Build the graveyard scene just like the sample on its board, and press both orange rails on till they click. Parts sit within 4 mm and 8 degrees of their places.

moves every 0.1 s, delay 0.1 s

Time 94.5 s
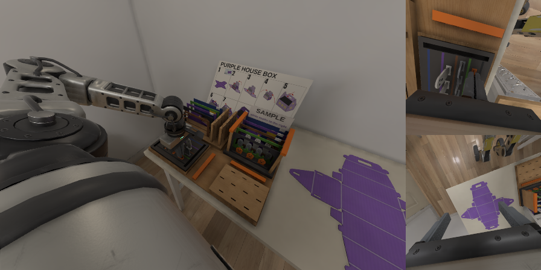C545 R609518228500600500428500569110e588482162 L478612331500600499441499420002e410533323 E543545

hold
L500500500500500500512
hold
hold
hold
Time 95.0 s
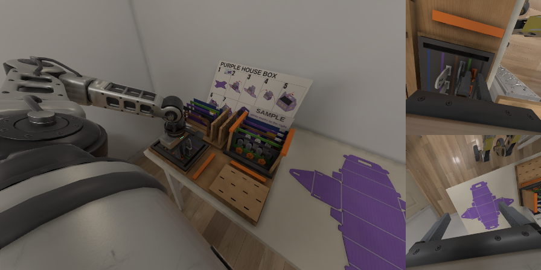C545 R609518228500600500428500569110e588482162 L477612331499600499441499420014e410533323 E543545

hold
hold
L500499500
L500494500
L500487500
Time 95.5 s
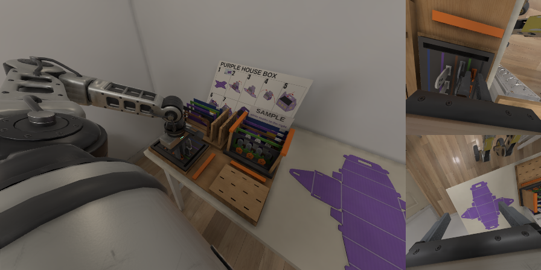C545 R609518228500600500428500569110e588482162 L477611331499600499441499420014e410533323 E543545

L500475500
L500463500
L500456500
L501454500500499500500
L504461503500495500500
